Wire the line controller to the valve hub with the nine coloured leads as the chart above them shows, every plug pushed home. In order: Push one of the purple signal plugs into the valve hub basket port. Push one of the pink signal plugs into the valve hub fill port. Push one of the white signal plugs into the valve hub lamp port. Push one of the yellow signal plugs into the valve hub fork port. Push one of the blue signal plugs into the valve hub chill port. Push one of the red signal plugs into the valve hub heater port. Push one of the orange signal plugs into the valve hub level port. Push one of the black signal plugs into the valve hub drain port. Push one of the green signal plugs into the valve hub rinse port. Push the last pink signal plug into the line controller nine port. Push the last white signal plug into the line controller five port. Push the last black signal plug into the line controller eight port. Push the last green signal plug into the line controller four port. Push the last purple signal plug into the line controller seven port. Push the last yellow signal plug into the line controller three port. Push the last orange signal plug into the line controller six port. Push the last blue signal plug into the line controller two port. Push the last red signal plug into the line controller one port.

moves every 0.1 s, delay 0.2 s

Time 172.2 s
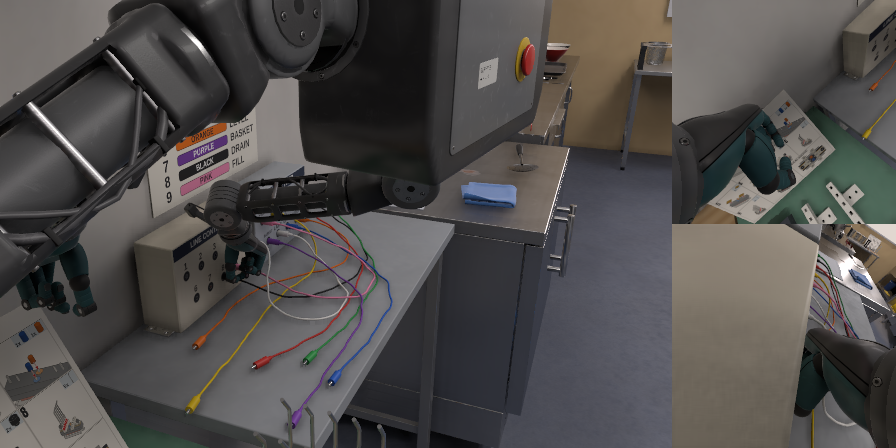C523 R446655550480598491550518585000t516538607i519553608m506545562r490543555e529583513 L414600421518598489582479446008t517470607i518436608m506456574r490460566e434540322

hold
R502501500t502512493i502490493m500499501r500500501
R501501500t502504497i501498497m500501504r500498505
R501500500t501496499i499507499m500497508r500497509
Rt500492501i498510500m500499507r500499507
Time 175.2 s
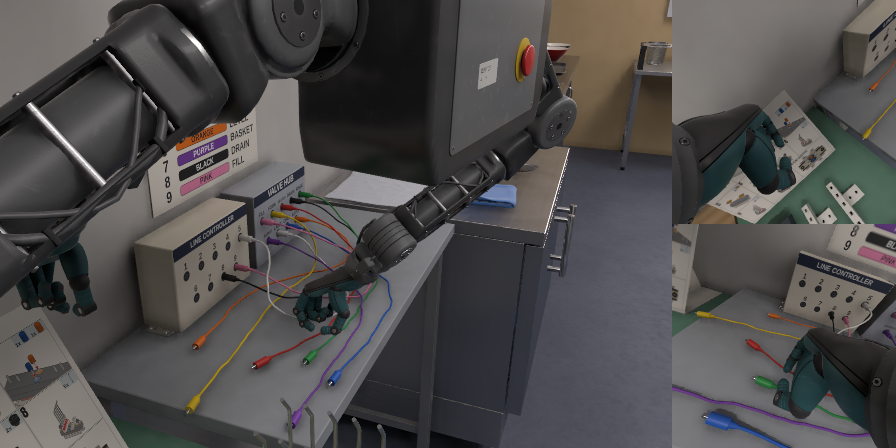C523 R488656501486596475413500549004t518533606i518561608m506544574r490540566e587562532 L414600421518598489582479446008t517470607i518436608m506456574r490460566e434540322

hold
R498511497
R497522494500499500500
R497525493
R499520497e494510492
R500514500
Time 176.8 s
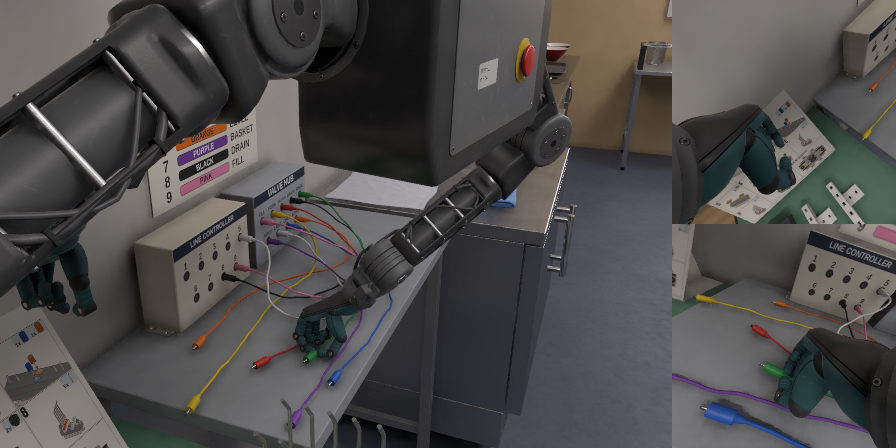C523 R487667499486596474413500549000t518537605i519554606m506544572r490540564e584568526 L414600421518598489582479446008t517470607i518436608m506456574r490460566e434540322

R500485500m500500497r500500497
R500489500t501507497i500493497m500500497r500500497
Rm500500497
Rm500500497r500501497
R500500500
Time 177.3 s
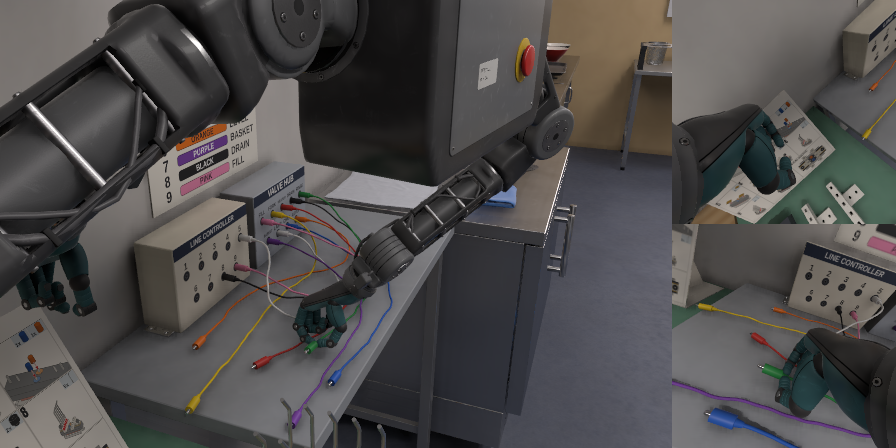C523 R487662499486596475413500549000t517537606i519554607m507544568r490540560e585566529 L414600421518598489582479446008t517470607i518436608m506456574r490460566e434540322

Rt501508496i501492496m500501498
R500495501500502500500t501509496m500501498r500501499
R499486502499506500500
R497477506499512498500i502492495r500502499
R494471513498519497500t502510495i502491495e504495503
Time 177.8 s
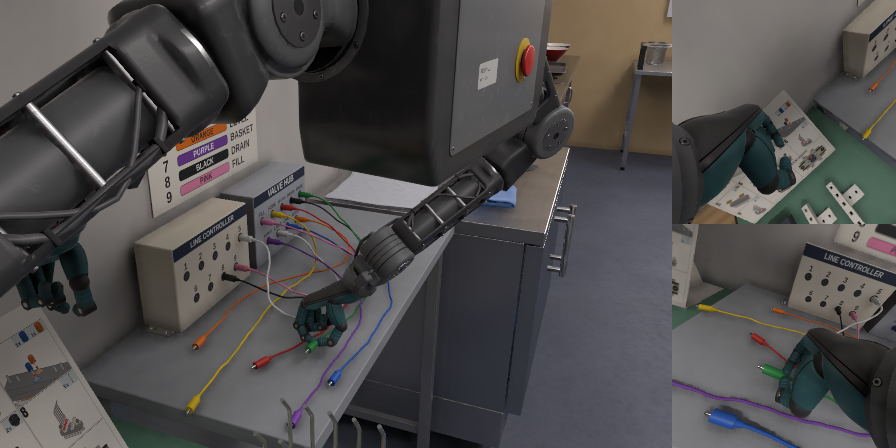C523 R487661499486596474413500549000t517537606i519554607m507544564r490541557e586565529 L414600421518598489582479446008t517470607i518436608m506456574r490460566e434540322

R491471521498524496500
R489474526498525496500t502511494i501490494
R486479529498525496500t502512494i500489493
R484483532498526496500t502512493i501488493
R483487533498526496500
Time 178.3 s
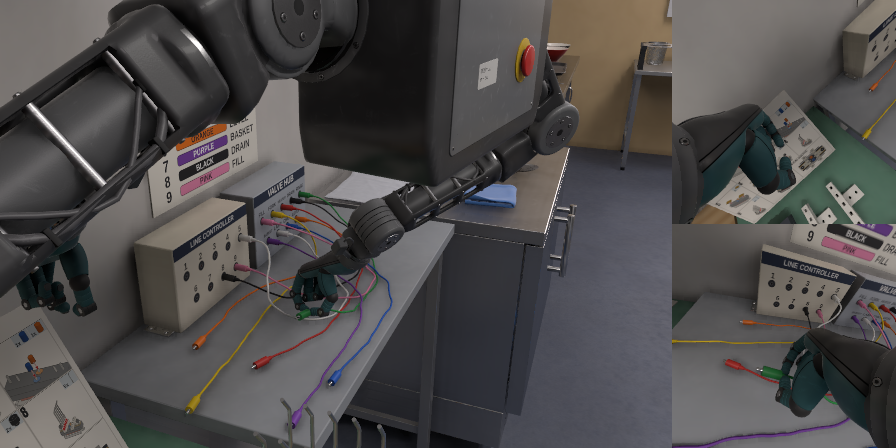C523 R484648506482596477434506575000t517538606i520554608m507545563r490544555e587564529 L414600421518598489582479446008t517470607i518436608m506456574r490460566e434540322

R484490533498526496500e482516492
R483492534498525496500
R482493535499525496500
R481495535499525496500
R481496534498526496500
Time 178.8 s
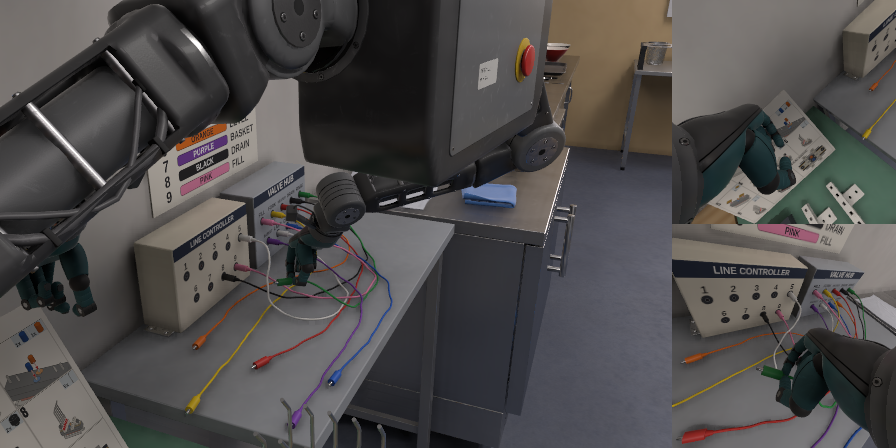C523 R476641523479596481473513596000t517538606i520553608m507545563r490544555e580571525 L414600421517598489582479446008t517470607i518436608m506456574r490460566e434540322

R480498534498526496500e462517492
R479499534498526496500
R479500532498524496500
R479501528498522496500
R481502522499519497500
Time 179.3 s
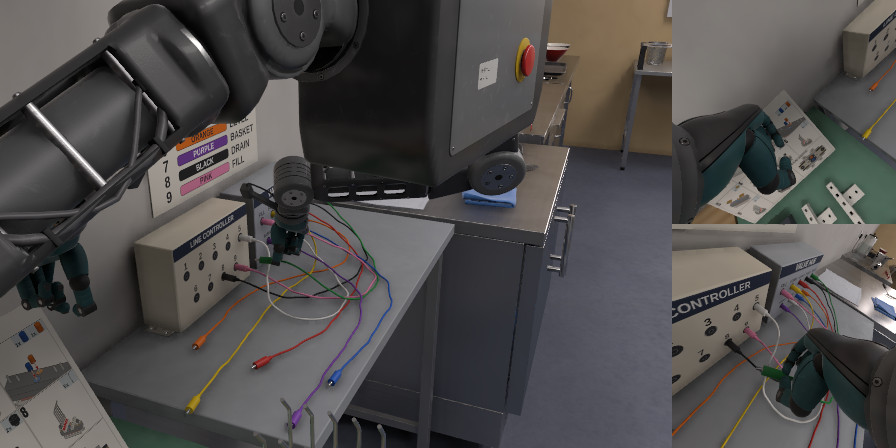C523 R466640541478597488519517597000t517538606i520553608m507545563r490544555e563580520 L414600421517598489582479446008t517470607i518436608m506456574r490460566e434540322

R483502516500515498500
R485502511500509498500
R486501508
R490500505
R496500502
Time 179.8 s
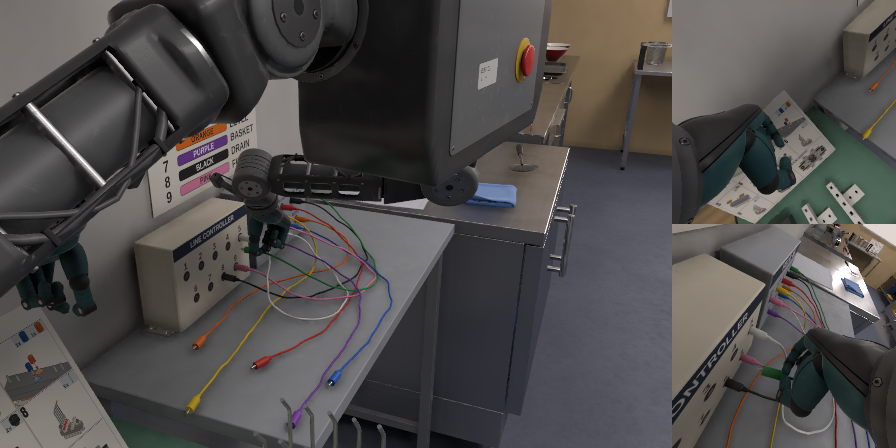C523 R457641552480598491547517586000t517538606i520553608m507545563r490544555e545583518 L414600421517598489582479446008t517470607i518436608m506456574r490460566e434540322

hold
hold
R497500504
R494501508
R491501508
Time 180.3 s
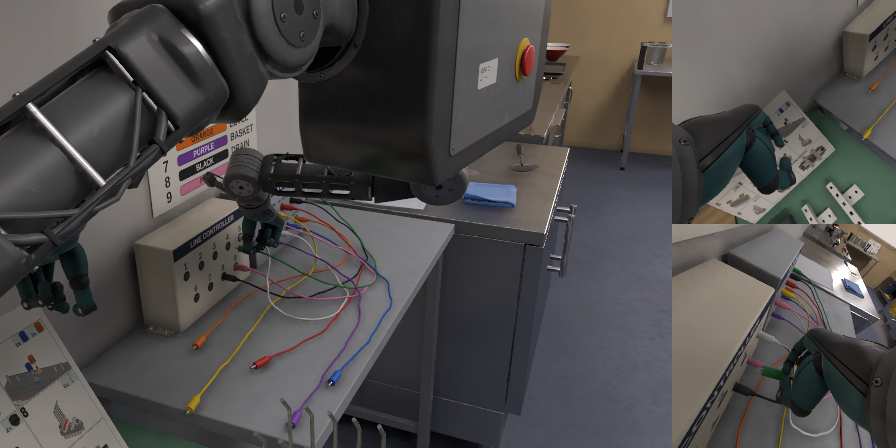C523 R455641553480598492548517586000t517538606i520553608m507545563r490544555e542583518 L414600421518598489582479446008t517470607i518436608m506456574r490460566e434540322

R492501505
R493500503
R493500502
R492499500
R492498499
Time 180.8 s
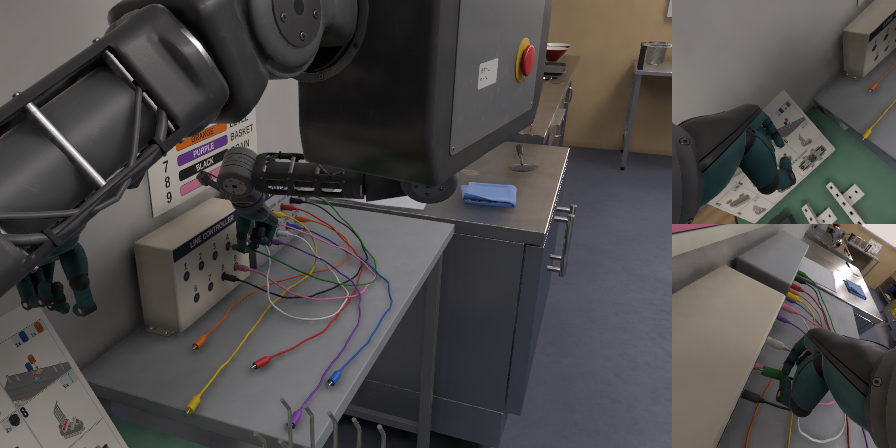C523 R451641556480598492548517586000t517538606i520553608m507545563r490544555e538582519 L414600421518598489582479446008t517470607i518436608m506456574r490460566e434540322

R489496500e491497503
R487494501
R488494502
R488494502
R488495503
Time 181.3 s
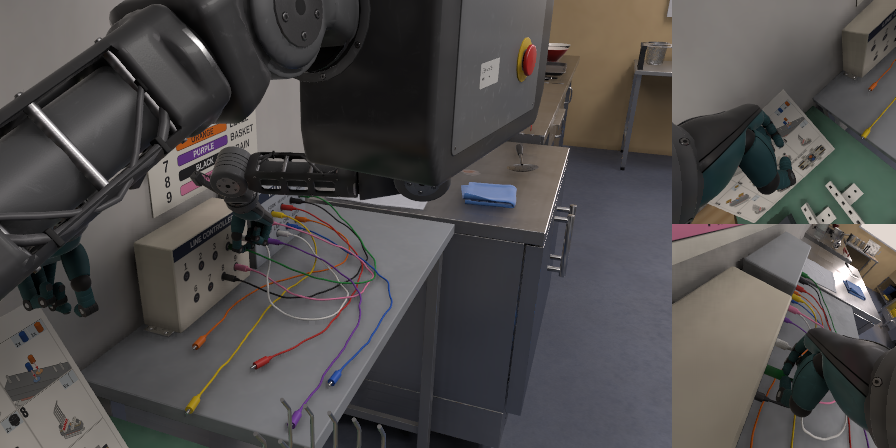C523 R449641556481598491549517586000t516538606i520554608m507545563r490544555e534581519 L415600421518598489582479446008t517470607i518436608m506456574r490460566e434540322

R490497502
hold
R490497503
R492497502
R495498501
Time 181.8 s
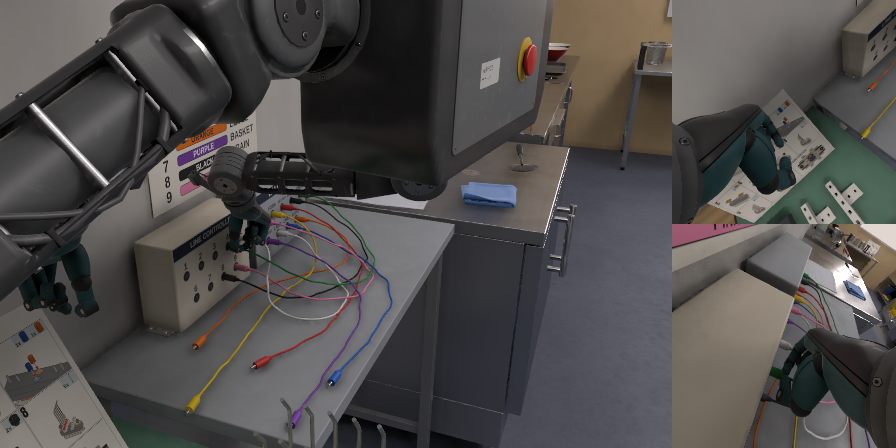C523 R448641556481598491549517586000t517538606i519554608m507545563r490544555e533581519 L415600421518598489582479446008t517470607i518436608m506456574r490460566e434540322

R499499500
R503500499
R504501499
R503501499500500500500
hold
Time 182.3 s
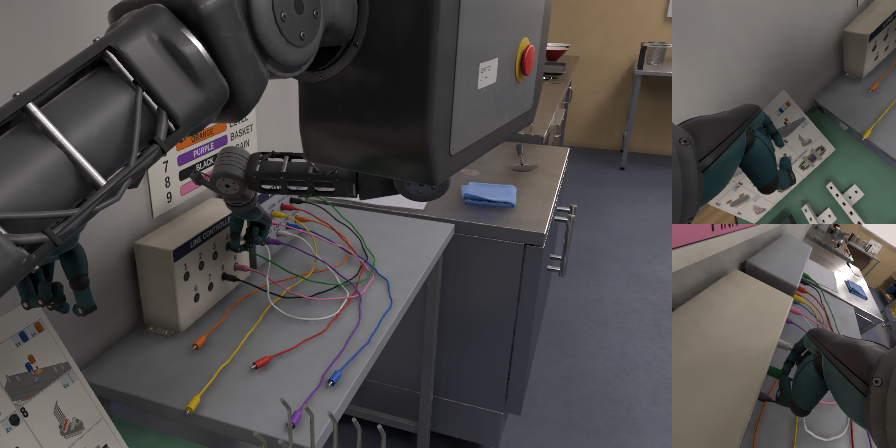C523 R448641556480598492548517586000t517538606i520554608m507545563r490544555e535582519 L414600421518598489582479446008t517470607i518436608m506456574r490460566e434540322

hold
R501500500t501511494i501490493m500500501r500499501
Rt501504498i500498497m500499505r500498504
R500500500t500496500i499506499m500499509r500497507
Rt500492502i498509500m500501508r500499505
Rt500491502i499509500m500500506r500499506
R501499500t500495500i498505500r500499505
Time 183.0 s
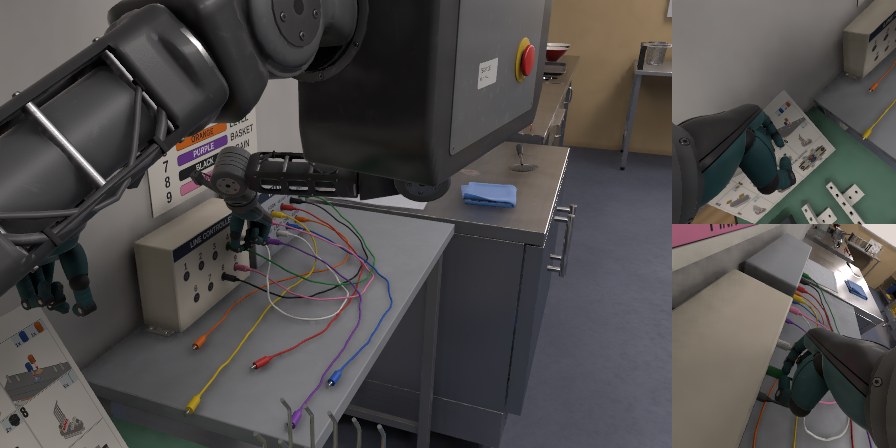C523 R448641556480598492548517586000t518537606i520556607m507544568r490541559e535582519 L414600421518598489582479446008t517470607i518436608m506456574r490460566e434540322

R502493500t500499499m500499502
R505487497i499500500r500500501
R511482488500498500500
R519483476500494501500
R524486459501487502500e540503497
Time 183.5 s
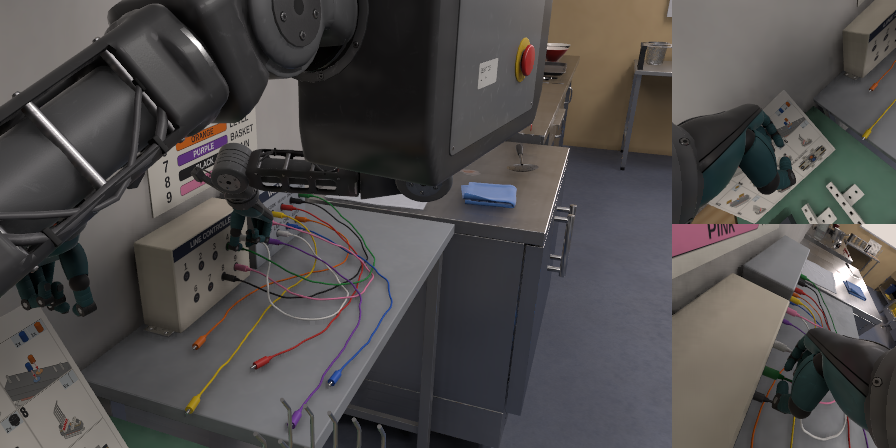C523 R449638555480598492548517586009t518530606i518564607m507543574r490540566e536582519 L414600421518598489582479446008t517470607i518436608m506456574r490460566e434540322

R527491445501480503500t500502500i500499500e548501497
R526496437502474503500t500503499i500497499m500500499e550497498
R525501435502470504500t500502500i500497500m499500500e548493500
R522504435502467505500t500504498i500496498m500500499r500500499e544490503
R522506435501467505500t500500501i500499501m500500501r500500501e538488505
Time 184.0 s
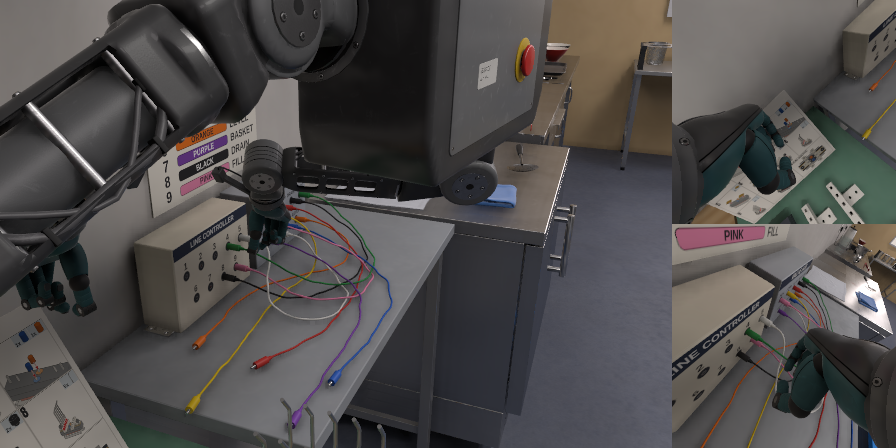C523 R460632534479597488523516596007t518532606i518563607m507543574r490540566e556583518 L414600421518598489582479446008t517470607i518436608m506456574r490460566e434540322

R521508435501467505500t500502499i500497499m500500499r500500499e532488505
R520510435501467505500t500498501i500501501m500500501r500500501e525489505
R519513435502467505500t500499500e519491504
R519515436502467505500
R518519436502467505500
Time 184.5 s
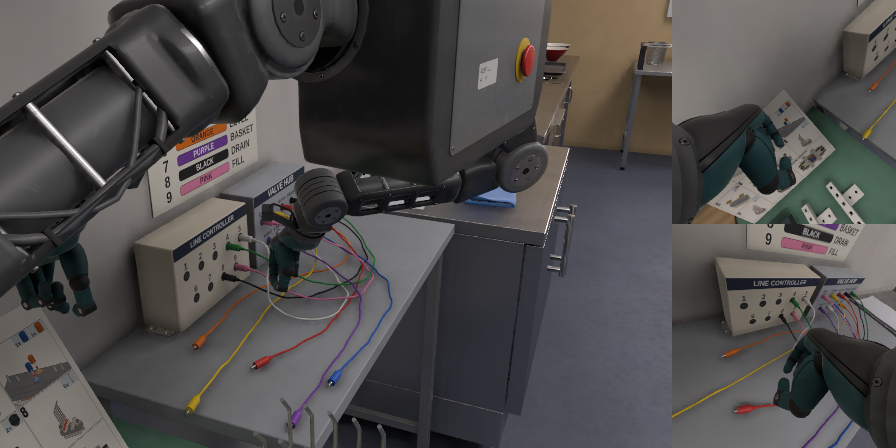C523 R471635500481596480466512593003t518534606i518560607m506543573r490540566e574577519 L414600421518598489582479446008t517470607i518436608m506456574r490460566e434540322

R517523438501467505500
R515526444501467505500
R512529454502468505500e492501505
R508529469502472504500
R503527482501478503500
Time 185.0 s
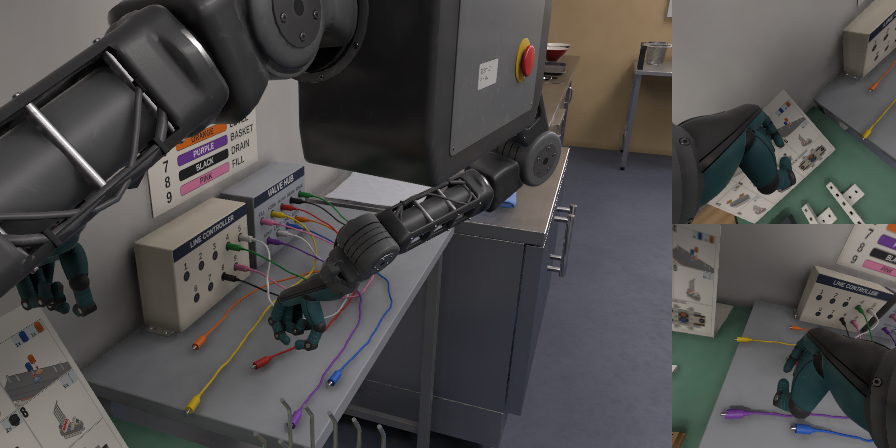C523 R480646469486596474420505559005t518533606i518561608m506543574r490540566e578576519 L414600421518598489582479446008t517470607i518436608m506456574r490460566e434540322

R501517493500487502500
hold
R499501501
hold
hold
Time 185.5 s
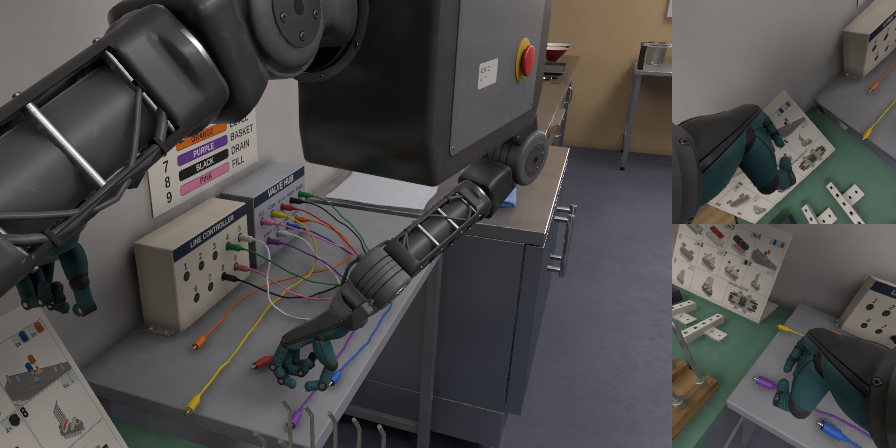C523 R482656459491596472405499530005t518533606i518561608m506543574r490540566e574576521 L414600421518598489582479446008t517470607i518436608m506456574r490460566e434540322

hold
R499511497500501500500
R499522494
R500525493500502499500
R500520497
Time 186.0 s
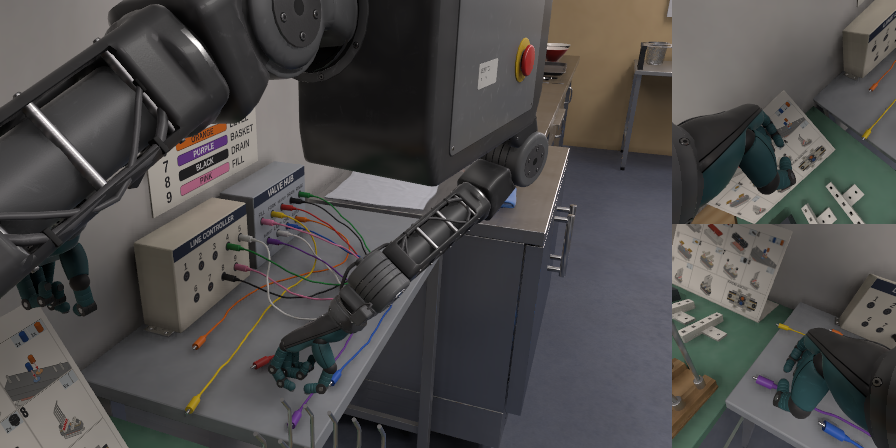C523 R482657459490596472405499531005t518533606i518561608m506543574r490540566e573577521 L414600421518598489582479446008t517470607i518436608m506456574r490460566e434540322

R500514500
R500509500t500505500i500495500
R500506500
R500504500i501495500
Rt500498500i500499500
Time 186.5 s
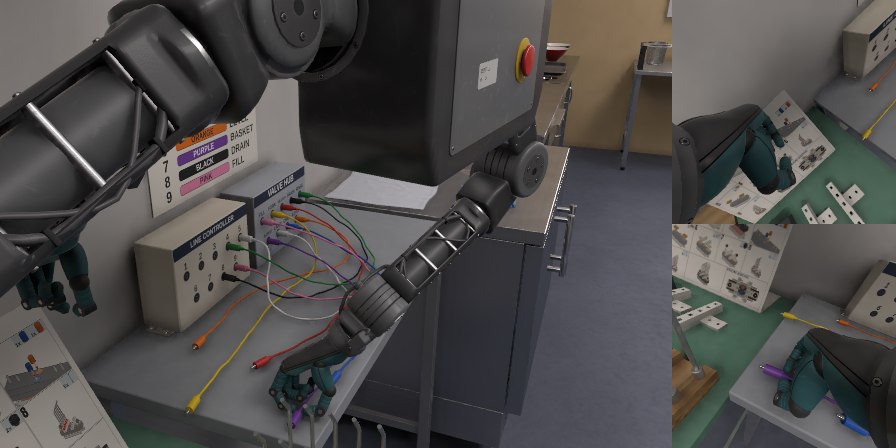C523 R482666457491596472406500533003t518534606i518560608m506543574r490540566e572580515 L414600421518598489582479446008t517470607i518436608m506456574r490460566e434540322

Rt500500498i500497498m500500499r500500499
Rt501504497i501494497m500500497r500500497
R500499500t501504498i501496498
R500495500t501505498i501496498m500500497r500500497
R500491500i500496498m500500497r500500497
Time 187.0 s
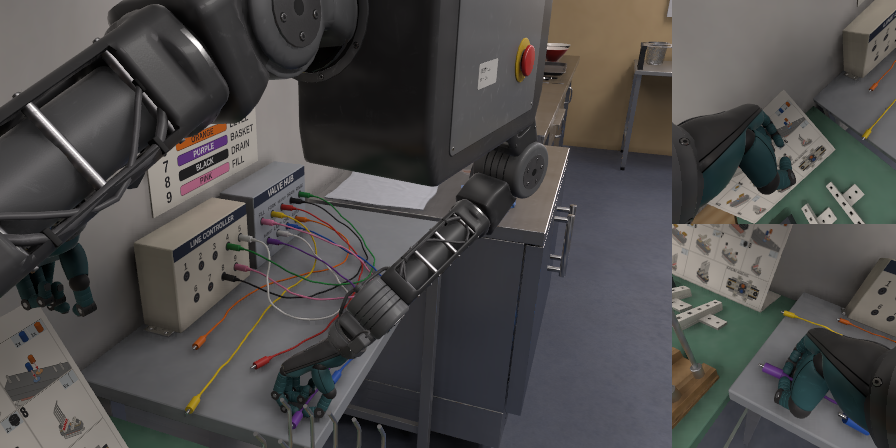C523 R482668457491596472406500533000t518536605i519555607m507543572r490540565e572580515 L414600421518598489582479446008t517470607i518436608m506456574r490460566e434540322

R500487500m500500497r500500497e500497507
R500485500m500500497r500500497e500496508
R500489500m500500497r500500497
hold
Ri501496498m500500497r500501497
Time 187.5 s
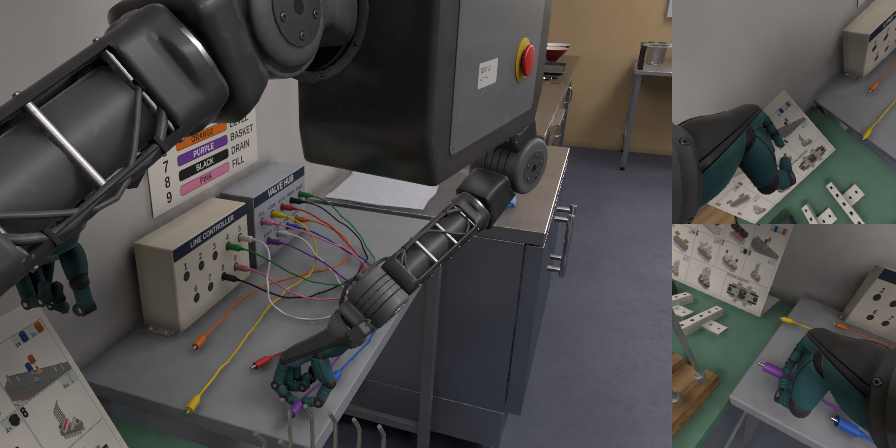C523 R482662457491596472406500533000t518537605i519555607m507543568r490540560e572579517 L414600421517598489582479446008t517470607i518436608m506456574r490460566e434540322

hold
hold
R499506500m500501498r500501499
R499512500
R500513500
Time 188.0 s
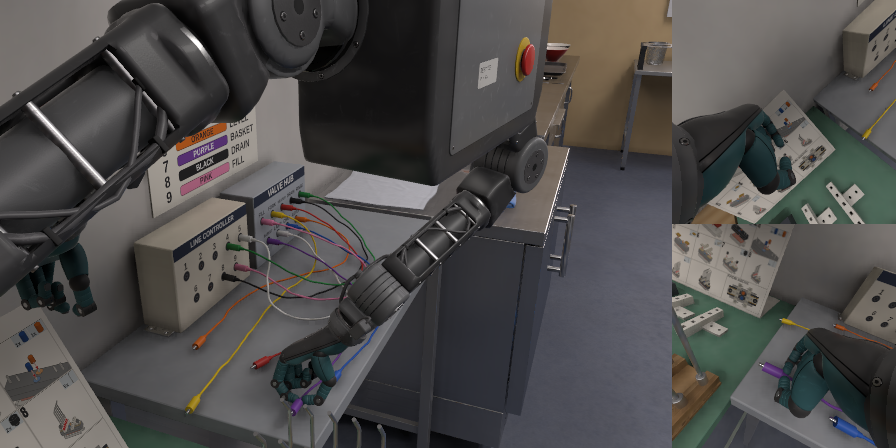C523 R482662457491596472406500533000t518537605i519555607m507543564r490541557e572578517 L414600421518598489582479446008t517470607i518436608m506456574r490460566e434540322

R500509500m500501500r500501500
Rt500501499i500499499m500500502r500500502
R500502500t500496502i499506501m500499507r500499505
R500500500t499492502i498510501m500500508r500498508
Rt500492503i499510501m499501507r500498508
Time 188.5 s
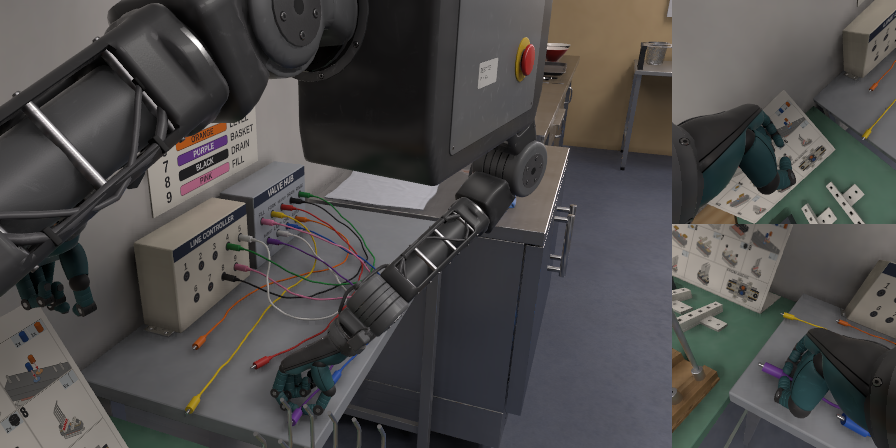C523 R482666457491596472406500533000t518536605i519555607m507544564r490542557e572580515 L414600421518598489582479446008t517470607i518436608m506456574r490460566e434540322

R500498500t500495501i499506500m500500502
R500497500t500498499i500502500m500500502r500500502
R501492500
R501487501t500504499i501495500m500499503
R502479505t500504499i500497499m500499501
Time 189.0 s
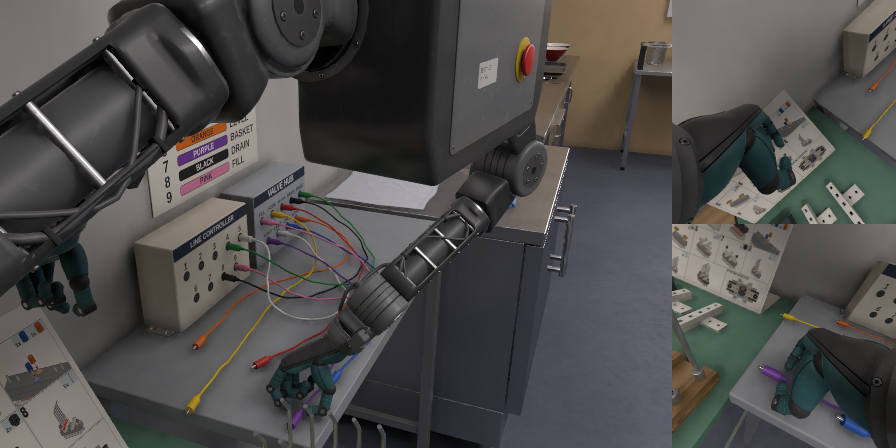C523 R482666457491596472406500533012t518528607i517566608m506544572r490540566e572579516 L414600421518598489582479446008t517470607i518436608m506456574r490460566e434540322

R502474508t500504500i500496500m500500501
R502481507t500503499i500497499m500500499r500500499e504493514
Rt500501500i500499500m500500501r499500500
Rt500501499i500497499m499500500r500500499
Rt500499501i500500501m500500501r500500501
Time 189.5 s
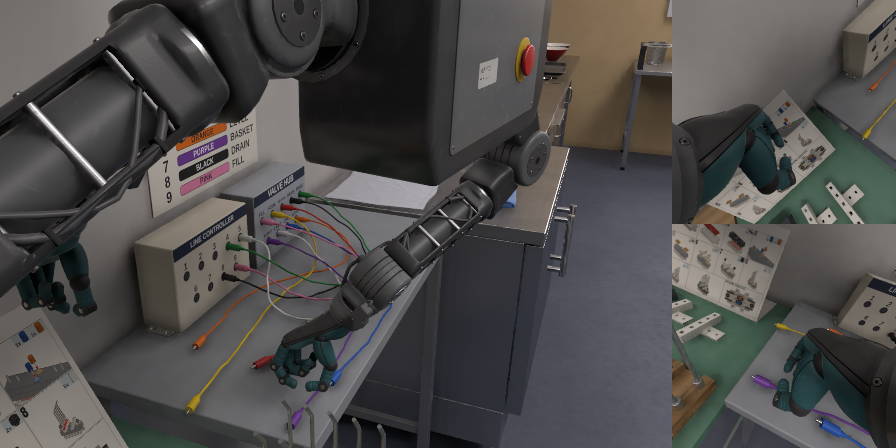C523 R483656460491596473406500533004t518533606i518561607m507543573r490540565e574576520 L415600421518598489582479446008t517470607i518436608m506456574r490460566e434540322

R500500500t500502499i500497499m500500499r501500500
R499506498500501500500t500499501i500501501m500500501r500500501
R498516493500503500500
R498523490500505500500
R499523492500504500500
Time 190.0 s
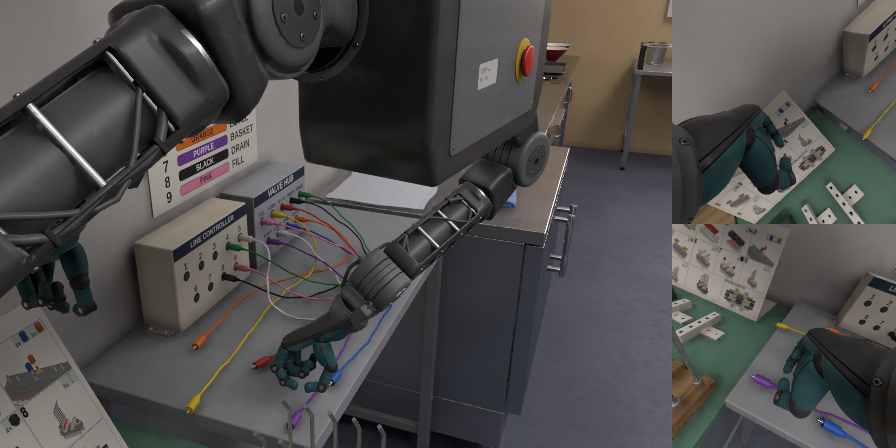C523 R482658459490596472406500534003t518534606i518560608m506543574r490540566e574577520 L414600421518598489582479446008t517470607i518436608m506456574r490460566e434540322

R500518497500503500500
R500511501
R500506500t500505500i500495500
R500504500
R500503500i501494500
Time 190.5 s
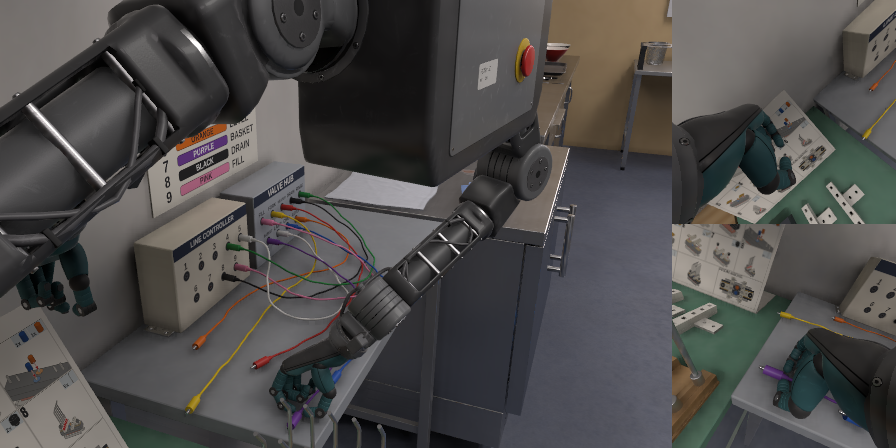C523 R482667457489596473408500539004t518533607i518561608m506543575r490540566e573580513 L414600421518598489582479446008t517470607i518436608m506456574r490460566e434540322

Rt500499500i501494500
Rt500501498i501496498m500500499r500500499
Rt501507495i502493495m500500497r500500497
R501499499t501512492i502490492
R501494500t501509495i501492495m500500497r500500497
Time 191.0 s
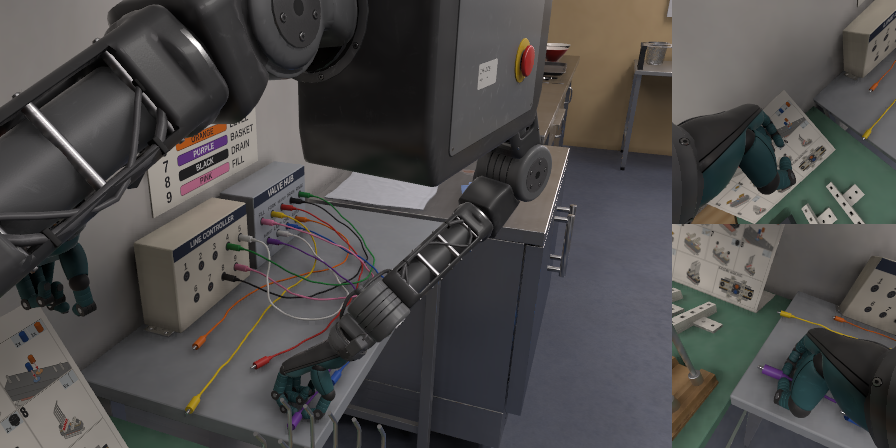C523 R482667457489596473408500539000t518535606i519555608m506543574r490540566e573581512 L414600421518598489582479446008t517470607i518436608m506456574r490460566e434540322

R500489500t501505498i500495498m500500497r500500497
R500485501t501504499i500496499m500500497e501496508
R500486500m500500497r500500497
Rm500500497
Rt501505498i501494497m500500497r500501497
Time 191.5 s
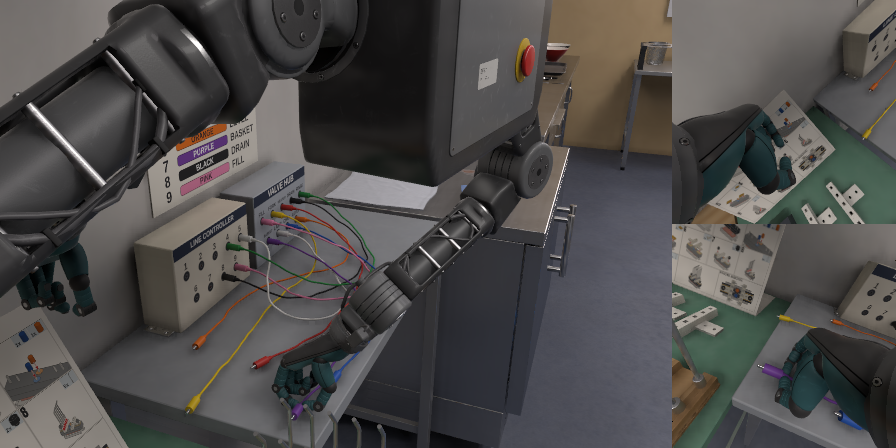C523 R482663457489596473408500539000t517537605i519554607m506543569r490540561e574580514 L414600421518598489582479446008t517470607i518436608m506456574r490460566e434540322

hold
Rm500500497r500501498
R499498501
R497493508500504500500m500501498r500501499
R494487517499510499500
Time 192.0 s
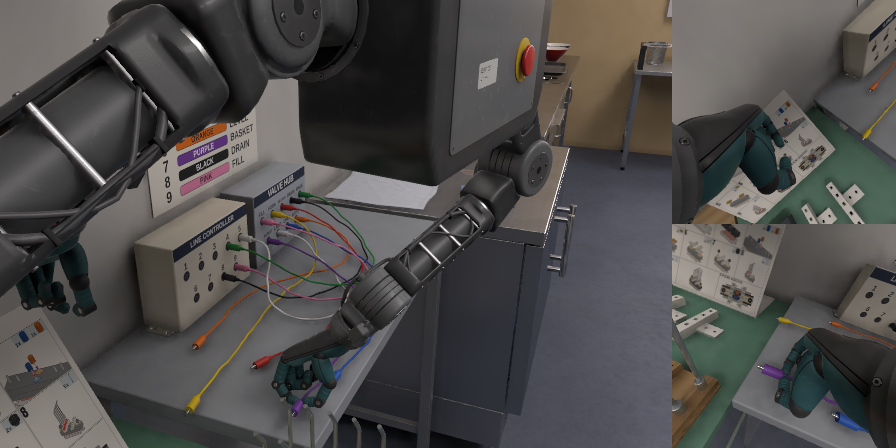C523 R482662457489596473408500539000t517536606i520554608m506543565r490541557e574579515 L414600421518598489582479446008t517470607i518436608m506456574r490460566e434540322

R491486530498518497500
R488488539498524496500m500501499r500501499
R486492544499527496500e500501498
R485494544499527496500t501507497i500494497
R484495545498527496500t501506497
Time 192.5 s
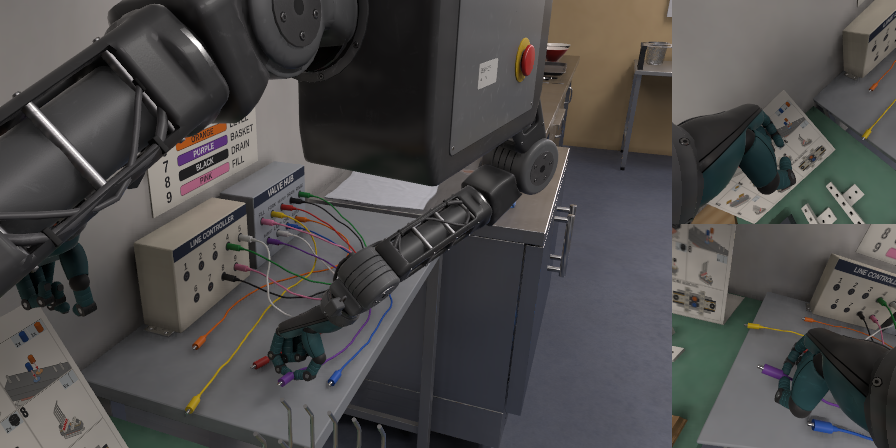C523 R478656470485596474422505562000t517536606i520554608m506545563r490543556e576578515 L414600421518598489582479446008t517470607i518436608m506456574r490460566e434540322

R484496545498528496500t501505498
R485498545498528496500
R484499545498528496500t501506497e484509491
R483500545499528496500e480509492
R482499545499528495500
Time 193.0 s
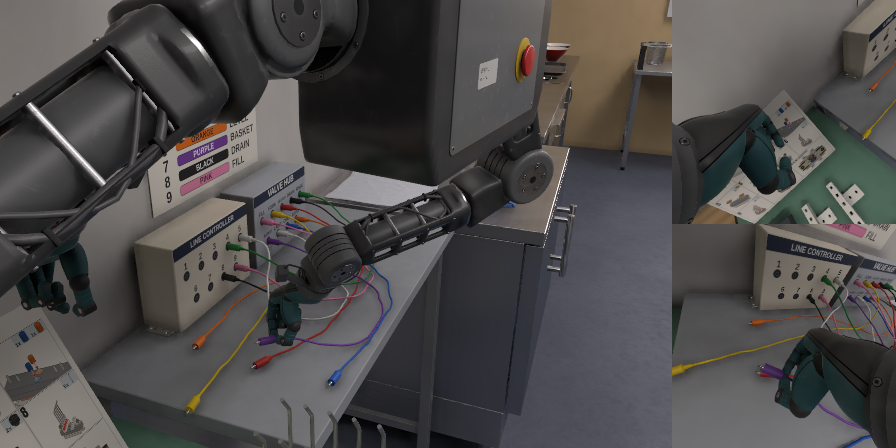C523 R471654490481596478455511589000t517536606i519554608m506545562r490543556e573581512 L414600421517598489582479446008t517470607i518436608m506456574r490460566e434540322

R483500544498527495500t501508497i501493496
R482501544498527496500t501506497i501494497
R481502544499528496500
R480501543499527496500t501506497e459507494
R480502539499525496500t501508497i501493496e458504498
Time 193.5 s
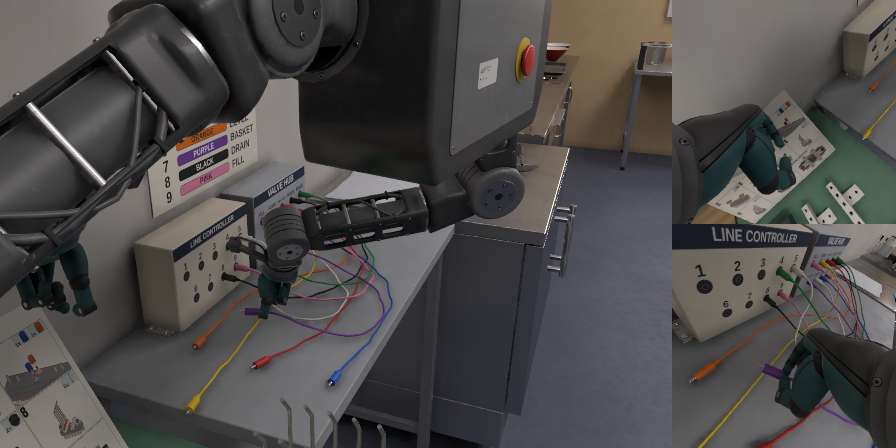C523 R461654516479597485508517598000t517537606i519554608m506545562r490543556e561585507 L414600421517598489582479446008t517470607i518436608m506456574r490460566e434540322

R481502535499523496500t501506497e458501500
R482503526499518497500i501494497e462498504
R482503519499513498500t502508496i502492496e468495510
R485502513t501506497i501494497e476495509
R488500508e484496505
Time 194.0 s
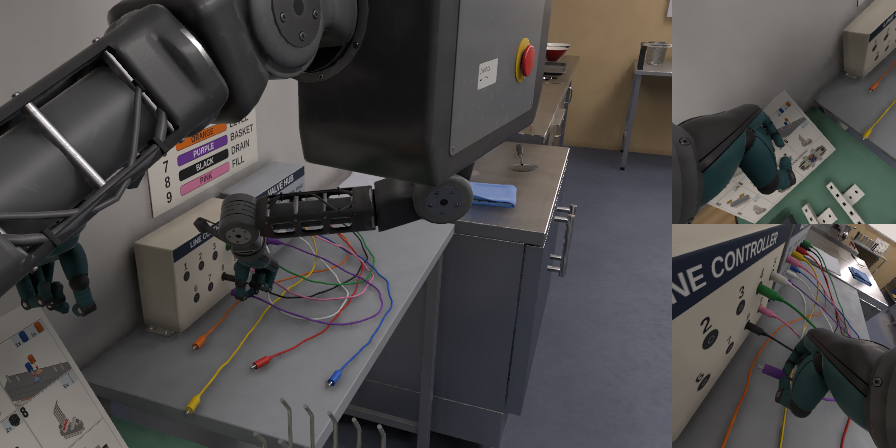C523 R452656533480598491546517587000t517537606i519554608m506545562r490543556e541587506 L414600421517598489582479446008t517470607i518436608m506456574r490460566e434540322

R493500503500500500500e492498502
hold
hold
hold
R495499501
R490498502
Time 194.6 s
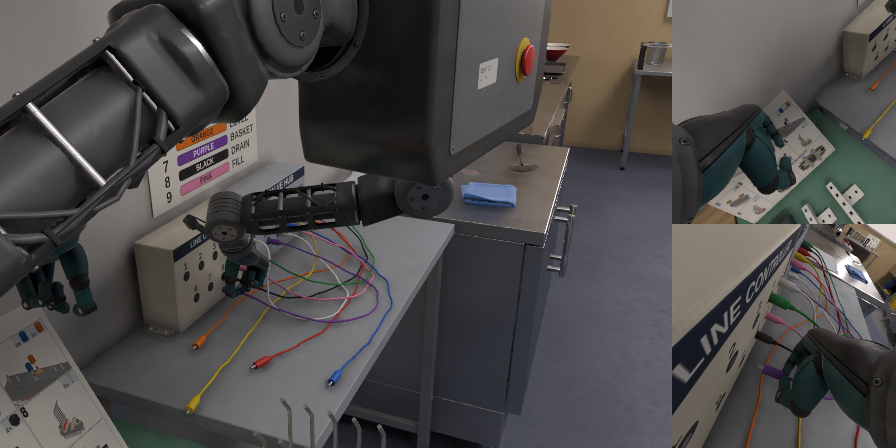C523 R448656536480598492549517585000t517537606i519554608m506545562r490543556e533585509 L414600421518598489582479446008t517470607i518436608m506456574r490460566e434540322

R488498503
R491499503
R493500503
R493500503
R493500503
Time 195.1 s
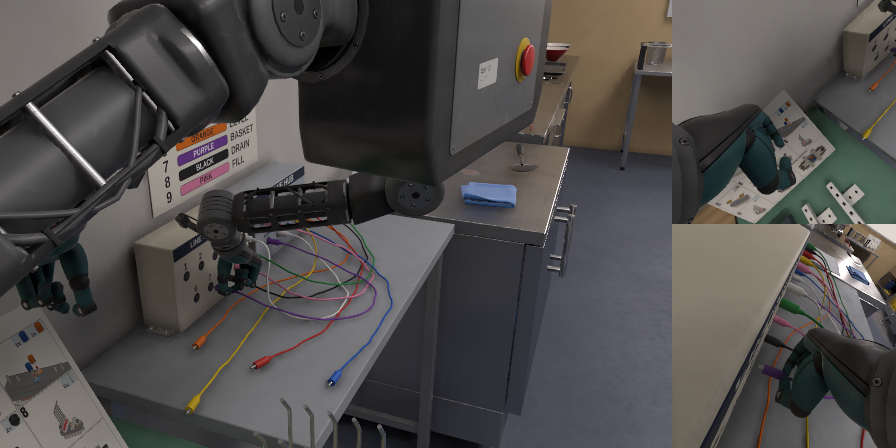C523 R444655537480598492549517585000t517537606i519554608m506545562r490543556e530584509 L414600421518598489582479446008t517470607i518436608m506456574r490460566e434540322

R493500503
R490498504i501493496
R487495504t502508496i502492495
R487494504t503509496i502491495
Rt503510495i502490493
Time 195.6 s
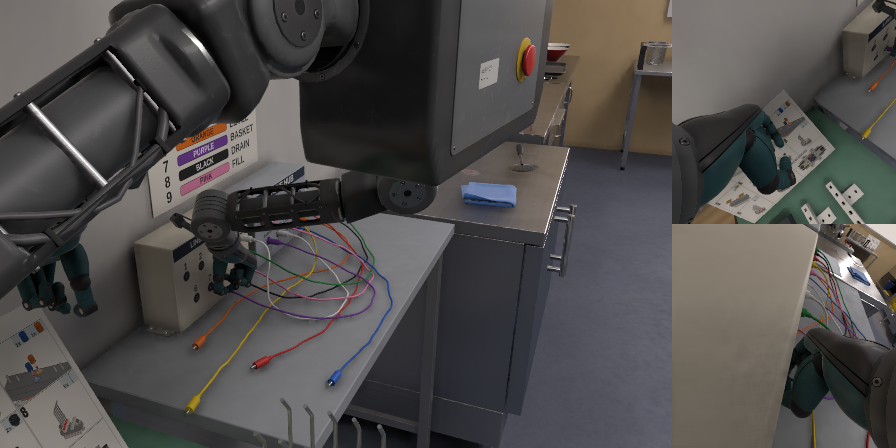C523 R441656538481598491550517585000t515537606i519554608m506545562r490543556e526583509 L415600421518598489582479446008t517470607i518436608m506456574r490460566e434540322

R487495503t503511495i501488493
R489497501t503511494i501486491
R487497502t503511494
R488497502
R492497502
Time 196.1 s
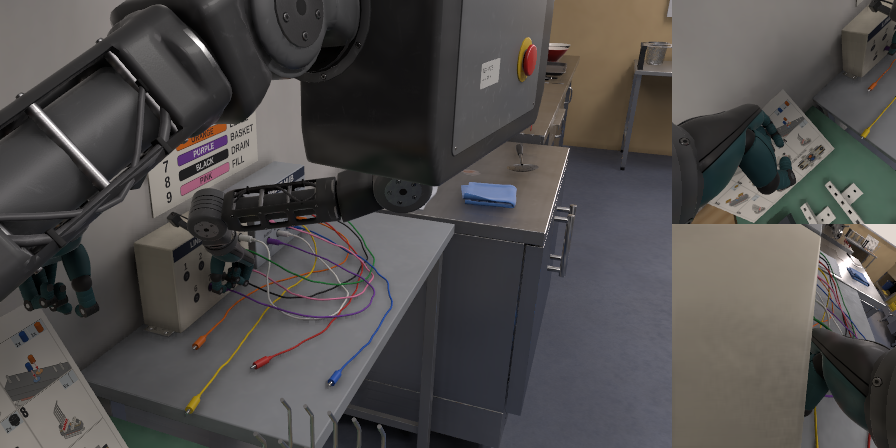C523 R440656539481598492550517585000t516539605i520555609m506545562r490543556e524583509 L415600421518598489582479446008t517470607i518436608m506456574r490460566e434540322

R496498501
R501499500
R504500499
R505501499
R504501499t502510495i502488493
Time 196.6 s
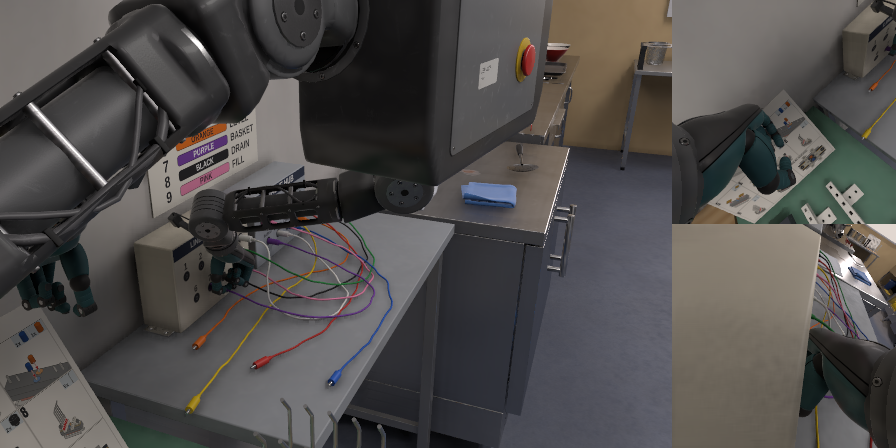C523 R440656539480598492550517585000t516539605i519555609m506545562r490543556e525583509 L415600421518598489582479446008t517470607i518436608m506456574r490460566e434540322

Rt502511494i502488492
Ri502487492
Rt502512493
R502501499t502510494i502489493m500500501r500500501
R501501500t501503498i500497496m500499505r500498504
R501500500t500495500i499506499m500499505r500498508
Rt501493502i499510500m500499506r500500507
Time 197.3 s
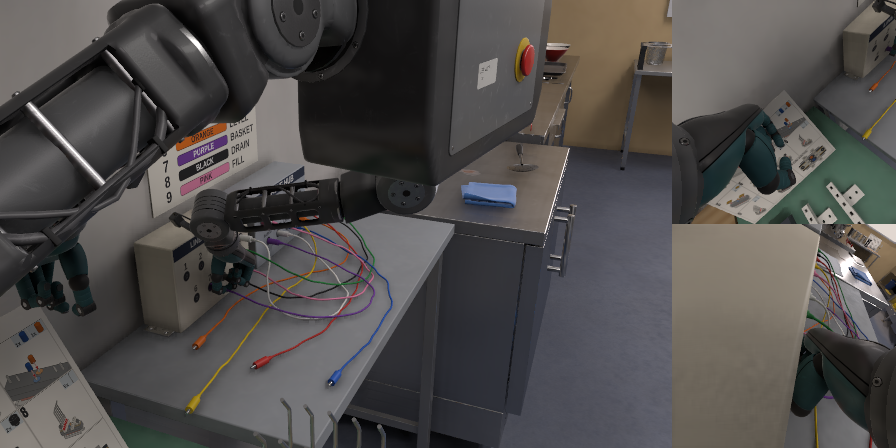C523 R440656539480598492549517585000t517538606i519554608m506545563r490543556e526584509 L414600421517598489582479446008t517470607i518436608m506456574r490460566e434540322

Rt501492502i499510500r500499506
Rt500496500i499505500
R501497500m500500505
R503490499
R506484495500499500500m500500502
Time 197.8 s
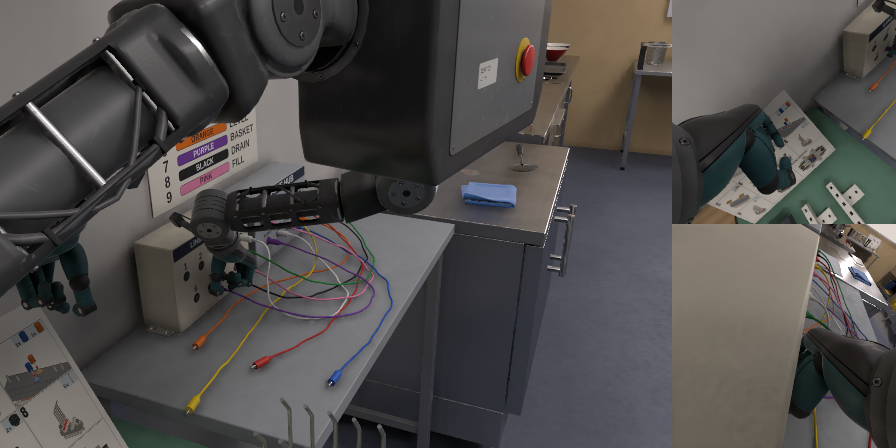C523 R441656539480598492549517585009t518530607i518564608m506544570r490540566e526584509 L414600421518598489582479446008t517470607i518436608m506456574r490460566e434540322

R509481488500496500500m500500501
R510481478501490501500e524504503
R509482466501483502500
R506484457501476504500t500501500i500499500
R502487452501470505500t501505498i501495498m500500498r500500498
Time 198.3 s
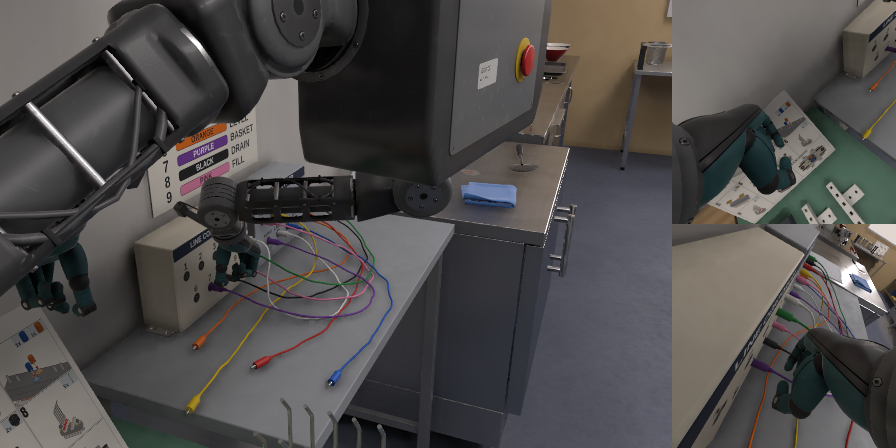C523 R444647532480598491541517590009t517530606i518564608m506543574r490540566e533585509 L414600421518598489582479446008t517470607i518436608m506456574r490460566e434540322

R500491452502466505500t500502499i500498499m500501500r499500500
R498494452502465505500t500506498i501494498m500500498r500500498e520497511
R497497451502465505500t500499500i500499500m500500501r500500501e514496513
R495499451502465505500t501504499i501495499m500500499r500500499
R494501451501465505500t500499501i500500501m500500502r500500501
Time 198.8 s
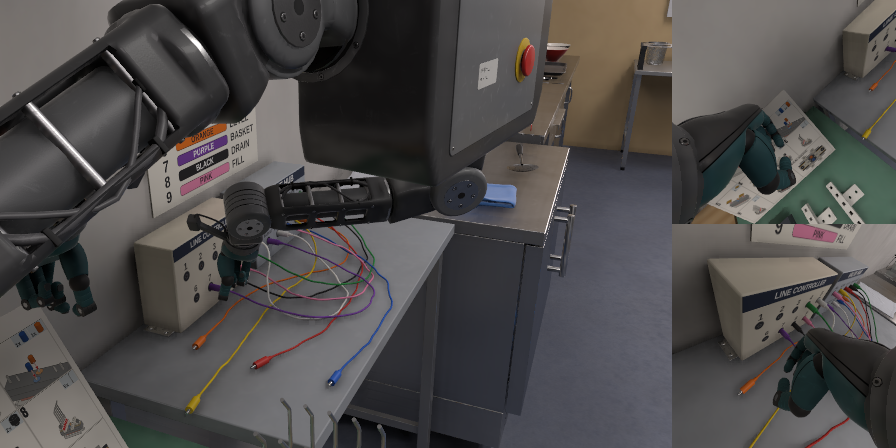C523 R445642508480596483487515598002t518535605i518560606m506543572r490540564e546585512 L414600421518598489582479446008t517470607i518436608m506456574r490460566e434540322

R494503451501465505500t499498502i499502502r500500501
R494507452501465505500t499497502
R493512453501465505500e492496510
R493517457501465506500i500501500e487495511
R493520463501465506500e484494513
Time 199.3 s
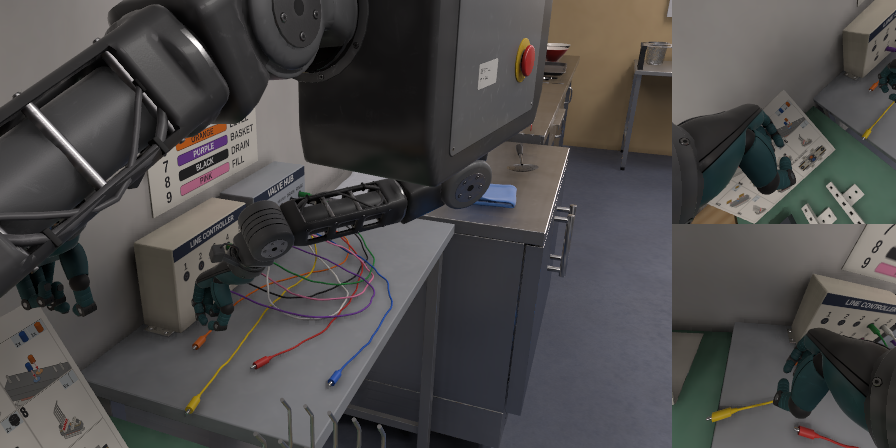C523 R442644483486596475432509572004t517533606i518561608m506543574r490540566e548584516 L414600421518598489582479446008t517470607i518436608m506456574r490460566e434540322

R495523474501468505500e484494513
R497523486501474504500e484493513
R498518495501482503500
hold
hold
